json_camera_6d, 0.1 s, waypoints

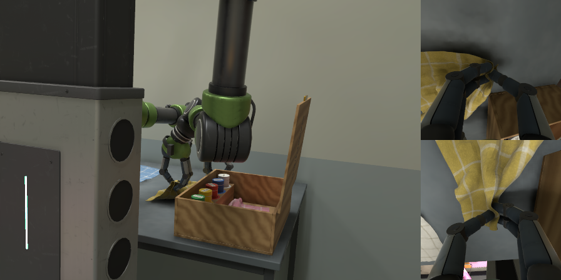R -108 138 1158, -5 98 18, 93 11 -35, 0, tips 0 -2 140, 12 9 145, -12 10 145. L 32 132 1283, 17 98 10, 92 -12 -38, 0, tips 0 5 141, 12 -7 145, -12 -7 145. Base. Camera 1200, 5 -98 -18
{"right": {"position": [-0.108, 0.138, 1.158], "rotation": [0.361, -0.152, 0.920, 0.931, 0.113, -0.346], "gripper": 0.000, "thumb": [0.000, -0.002, 0.140], "index": [0.012, 0.009, 0.145], "middle": [-0.012, 0.010, 0.145]}, "left": {"position": [0.032, 0.132, 1.283], "rotation": [0.360, -0.152, 0.921, 0.918, -0.119, -0.379], "gripper": 0.000, "thumb": [0.000, 0.005, 0.141], "index": [0.012, -0.007, 0.145], "middle": [-0.012, -0.007, 0.145]}, "base": [0.000, 0.000, 0.000]}

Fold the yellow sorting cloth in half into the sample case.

{"right": {"position": [-0.109, 0.137, 1.157], "rotation": [0.357, -0.144, 0.923, 0.933, 0.104, -0.344], "gripper": 0.000, "thumb": [0.000, 0.011, 0.133], "index": [0.012, -0.004, 0.138], "middle": [-0.012, -0.003, 0.139]}, "left": {"position": [0.036, 0.139, 1.282], "rotation": [0.360, -0.153, 0.920, 0.916, -0.132, -0.380], "gripper": 0.000, "thumb": [0.000, -0.009, 0.133], "index": [0.012, 0.006, 0.138], "middle": [-0.012, 0.008, 0.138]}, "base": [0.000, 0.000, -0.001]}
